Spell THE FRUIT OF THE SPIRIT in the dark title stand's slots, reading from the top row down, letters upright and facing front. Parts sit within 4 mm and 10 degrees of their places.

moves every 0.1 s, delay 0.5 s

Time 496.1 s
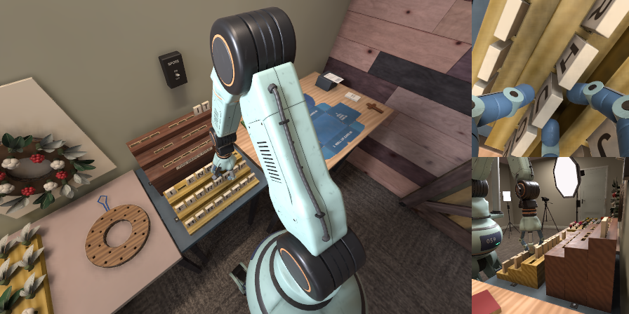C553 R492673356500600500438500578033t500476646i521512647m479512647e508531323

R500499500t500527484i471482476m530482476
R500491500t500528482i476482478m525482478
R500480500m523482479
R499470501i477481478m522481479
R497462504500500501500
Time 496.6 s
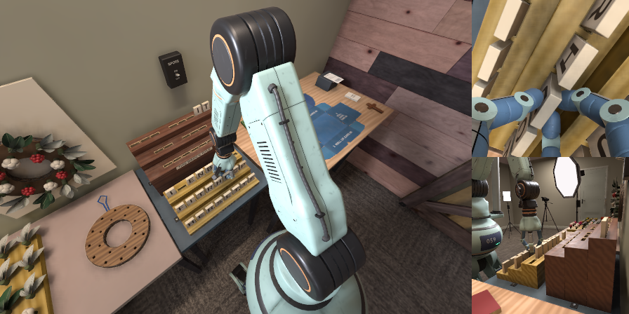C553 R492673356500600500438500578007t500485646i507507644m493507644e508531323

R492458511501500501500
R487459519502500502500
R481464527503500503500t500528481i478480478m521480479
R477470533504500503500
R474477537504500503500
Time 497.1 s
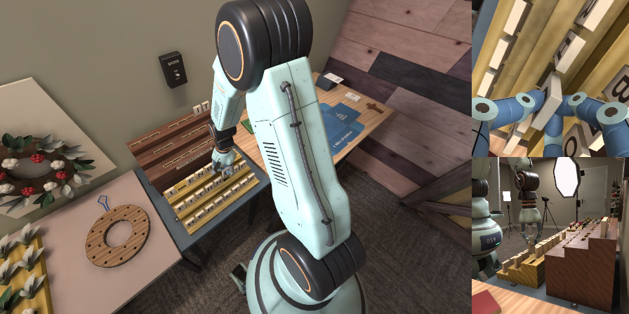C553 R491658357499600501438499578005t500486646i506507643m495507643e512523316

R473481538504500503500t500527482i478479479m521479480
R473483539505500504500
R473484539505500504500
R473485539505500504500i475482476m525482476
R472485540505500504500
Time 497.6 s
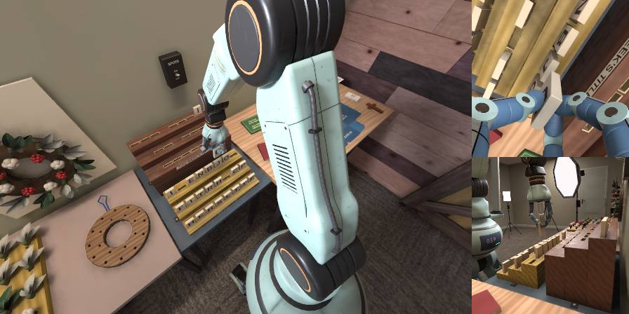C553 R479641374494600507438491578005t500486645i506507643m495507643e514520312

R472486540504500503500
R472488540503500503500
R474492537503500503500
R478497531
R484503523
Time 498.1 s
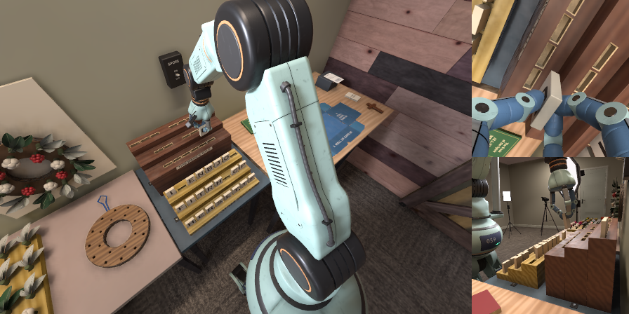C553 R466633394488598515439481577005t500486645i506507643m495507643e509527320

R489508515
R494506508
hold
R500500500501500501500
hold
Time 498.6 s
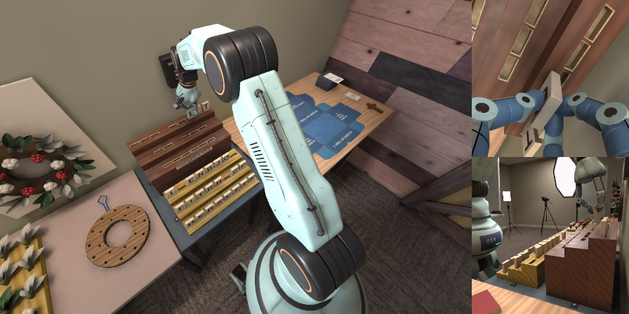C553 R453630413486597518440477576005t500486645i506507643m495507643e503541330

hold
hold
R500502501
R500504502
R500506501
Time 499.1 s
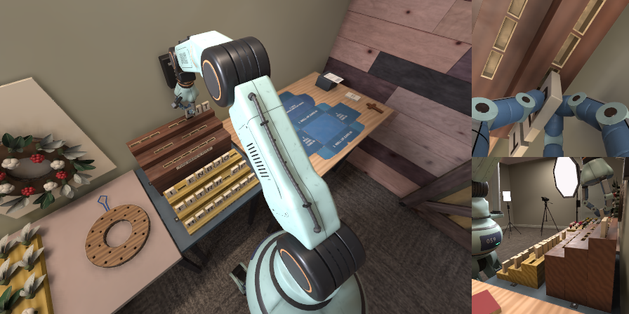C553 R451632415485597519440476576005t500486645i506507643m495507643e502543332

R500506500
R500506500
R501505500
R500505500
R498504502
R497503503t500526483
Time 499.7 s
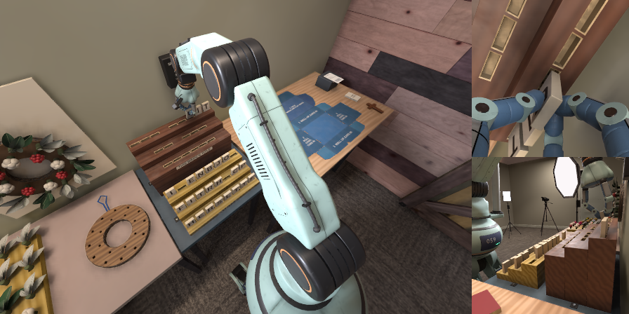C553 R451634415485597519440476576005t500486645i506507643m495507643e502544332

R497503504
R497504504
R497505503
R498504502
hold
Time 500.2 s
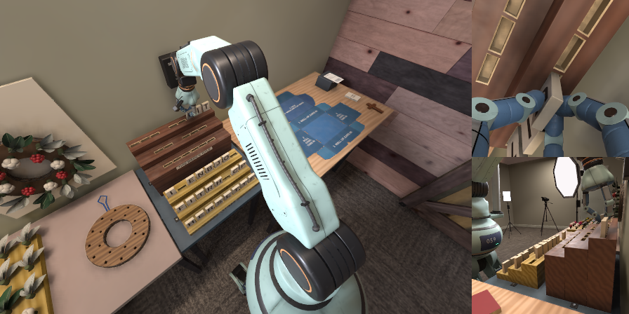C553 R451636416485597519440476576005t500486645i505507643m495507643e501546334

R499501502
hold
R500500500500500500500
hold
hold
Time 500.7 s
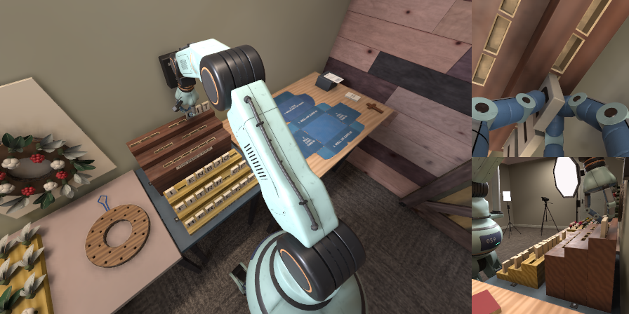C553 R450637417485597518440476576005t500487645i505507643m495507643e500548335

hold
Rm525482476
Rt500522487i479484481m521484481
Rt500509495i493492493m506492493
Rt500494501i510502502m489502502
Rt500489502i516505503m484505503
Rt500489502i518505504m482505504
R500501500i516504503m484504503
Rt500498500i505501501m495501501
Rt500499500
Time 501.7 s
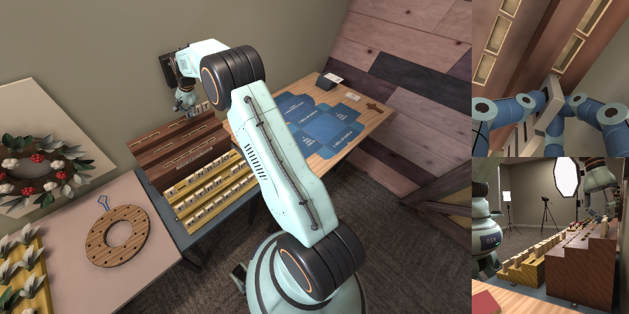C553 R450637417485597518440477576007t500486645i506508644m494508643e501548334

R500491501504500503500
R499479501509500507500i498500500m502500500
R503475493509500507500
R508480479
R511490467
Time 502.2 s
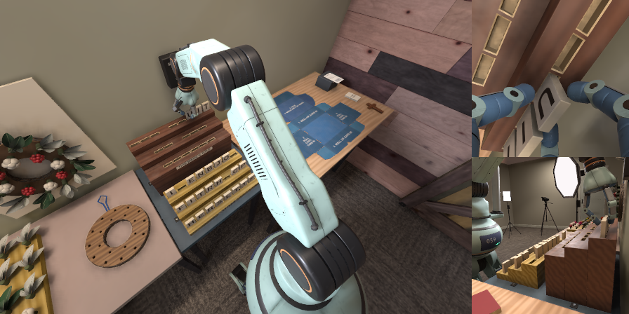C553 R450637417485597518440476576037t500475647i524513647m476513647e501548334

R512503458499500499500
R512513454498500498500
R511517454497500497500
R511519455496500497500
R511520455495500496500
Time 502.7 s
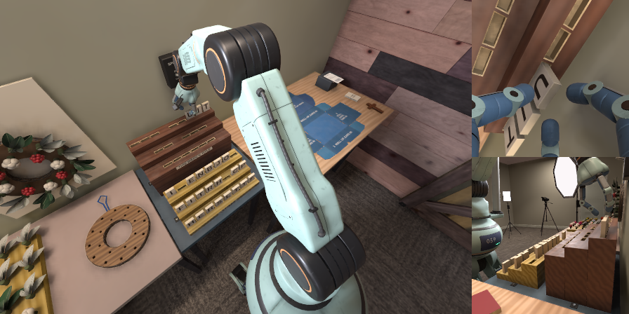C553 R452628409477593528442464573035t500475647i522513647m478513647e506532323

R511520456494500496500
R510520456494500496500
R511520456493500495500
R511520454493500495500
R510520456494500495500
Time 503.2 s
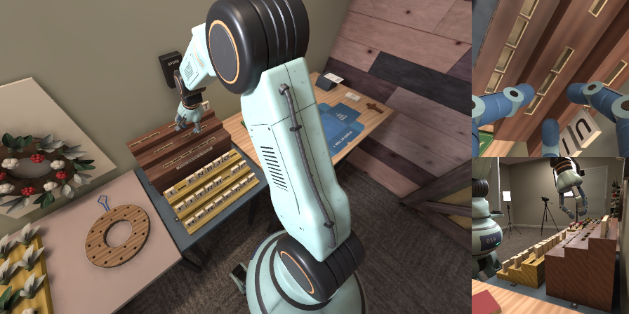C553 R458636386481595525441469575035t500475647i522513647m478513647e509523312

R510520456494500495500
R511521455493500495500
R511521455494500496500
R511522456495500496500
R511524457495500496500
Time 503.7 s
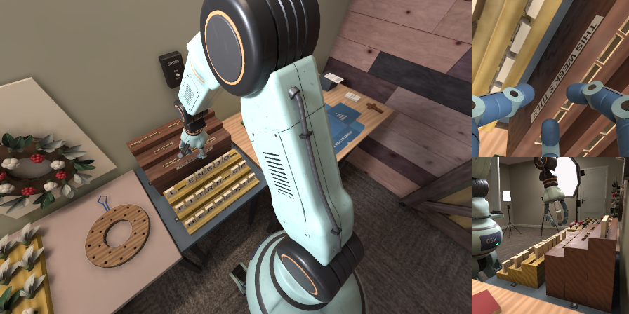C553 R464647361489598514439482577035t500475647i522513647m478513647e508520307

R510526461496500497500
R510527467497500498500
R508525476
R506522485
R503515493
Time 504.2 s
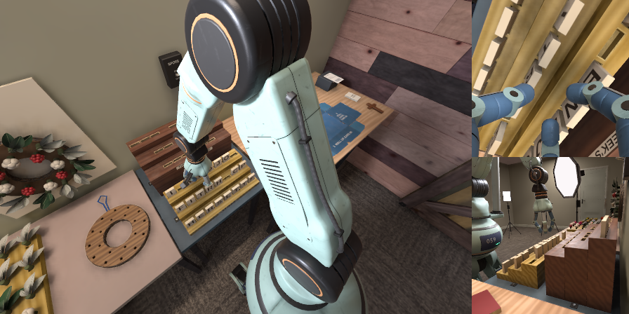C553 R470658336497600504438495579035t500475647i522513647m478513647e503521304

R502506497
R501501499
hold
hold
R500505500
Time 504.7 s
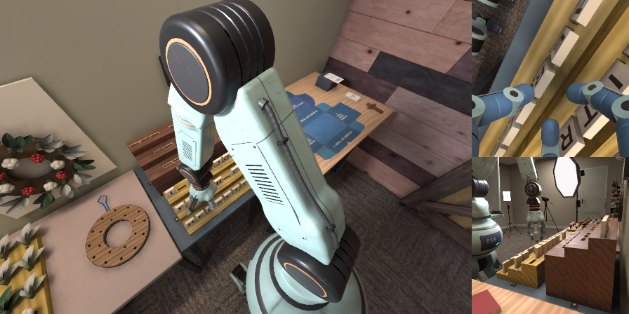C553 R475672322500600501438500579035t500475647i522513647m478513647e496526307

R500514500
R500519500
R500519500
R500513500
R500505500
